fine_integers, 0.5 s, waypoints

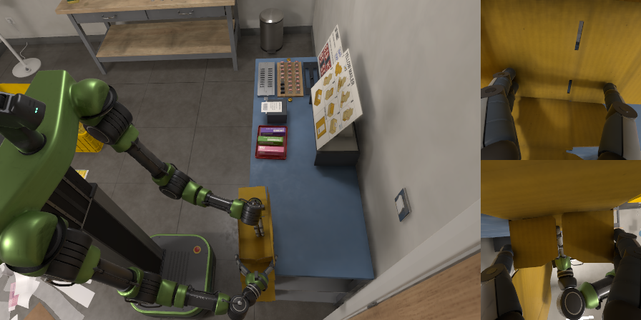R 556 -69 848, -5 91 -41, -100 -6 0, 126, tips 0 -82 142, 12 81 142, -12 82 142. L 566 119 816, 13 0 -99, -7 100 -1, 126, tips 0 77 145, 12 -75 146, -12 -74 146. Base. Camera 620 -424 2155, -10 54 -83, 100 4 -9
55586,-6853,84783,-15625,14827,10133,12610,0,-8192,14152,1152,8053,14226,-1151,8198,14219,56646,11891,81645,-1138,30141,-122,12610,0,7660,14483,1152,-7522,14608,-1151,-7442,14643,0,0,0

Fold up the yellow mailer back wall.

55626,-5845,84433,-16500,14220,11194,12610,0,-7719,14383,1151,7823,14331,-1151,7789,14453,56550,11888,80789,-1173,30155,263,12589,0,7491,14549,1151,-7308,14711,-1151,-7514,14610,3,10,6
